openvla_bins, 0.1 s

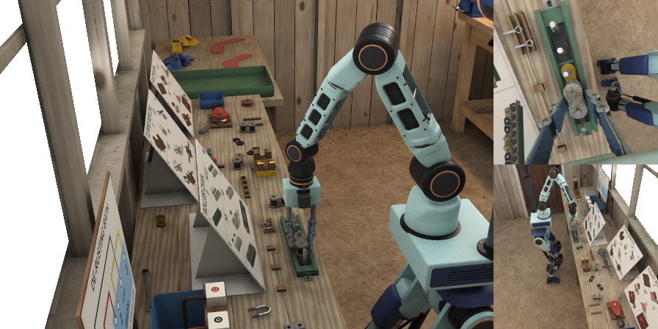R 153 209 1654, 3 89 45, 99 -8 8, 42. Base. Camera 1007, -3 -89 -46

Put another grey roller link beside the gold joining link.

128 119 123 128 128 128 78 128 128 128
